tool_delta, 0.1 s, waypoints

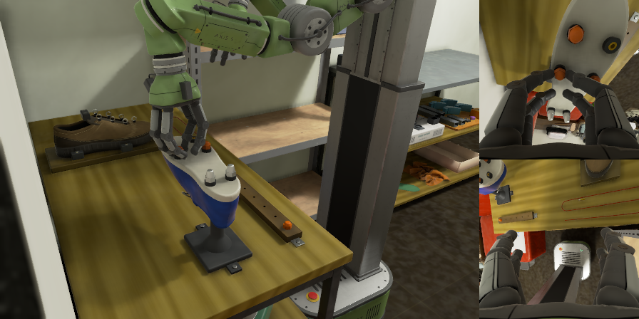R -30 270 1168, -18 87 -45, -44 34 83, 126, tips 18 -74 147, 18 74 147, -18 74 147, -18 -74 147. L -106 342 690, 11 99 -13, 72 1 69, 15, tips 18 16 147, 18 -15 147, -18 -13 147, -18 14 146. Base. Camera 538, 1 47 88, 100 -2 0

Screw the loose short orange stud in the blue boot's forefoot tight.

R500499500500500500500 L501495500506500537485t500489495i500516492m500515493r500486493 B500500500
